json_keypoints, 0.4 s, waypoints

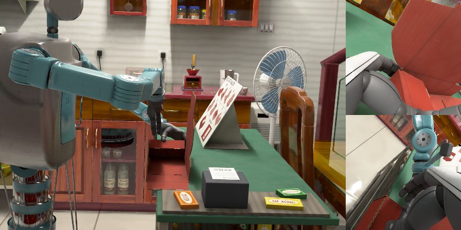R 435 103 109, 7 -17 -98, 5 98 -17, 50, tips 15 14 125, 21 79 125, 4 79 125. L 515 112 58, 0 -95 -30, -97 -7 23, 81, tips 25 1 124, 21 -94 125, 4 -98 126. Base. Camera 565 -1669 510, -4 98 -19, 100 4 4
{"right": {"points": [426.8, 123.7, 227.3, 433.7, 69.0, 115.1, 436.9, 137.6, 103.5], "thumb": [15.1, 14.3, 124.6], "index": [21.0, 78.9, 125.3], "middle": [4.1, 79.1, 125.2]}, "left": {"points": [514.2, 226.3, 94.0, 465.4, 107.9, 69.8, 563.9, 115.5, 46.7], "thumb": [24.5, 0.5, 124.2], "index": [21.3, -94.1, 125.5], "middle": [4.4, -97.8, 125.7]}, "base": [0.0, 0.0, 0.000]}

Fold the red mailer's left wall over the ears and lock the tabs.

{"right": {"points": [427.0, 131.6, 228.4, 439.6, 77.6, 116.5, 436.7, 146.1, 104.7], "thumb": [15.2, 14.4, 124.6], "index": [21.0, 78.6, 125.7], "middle": [3.6, 79.3, 125.2]}, "left": {"points": [514.1, 227.0, 87.8, 472.9, 109.4, 60.2, 557.1, 116.4, 40.9], "thumb": [15.5, -8.3, 125.1], "index": [20.5, -90.2, 125.8], "middle": [4.1, -96.3, 125.8]}, "base": [0.0, -0.1, 0.000]}
